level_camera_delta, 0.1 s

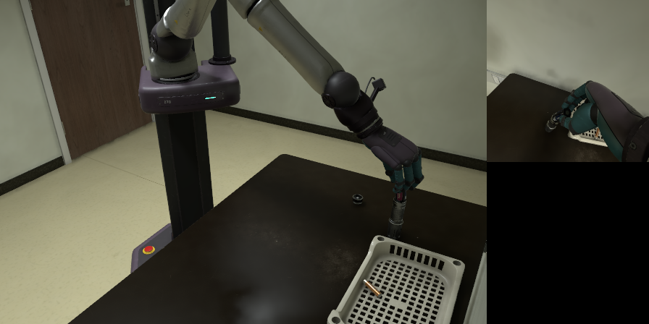R 317 472 765, 21 97 15, 72 -6 -69, 14, tips 15 31 124, 21 59 125, 4 60 125, -12 54 122, -28 56 110. Camera 626, -2 48 88, 100 4 0

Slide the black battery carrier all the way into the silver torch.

R502503503494500506486t501510497i500494498m500495498r500501500l500500500
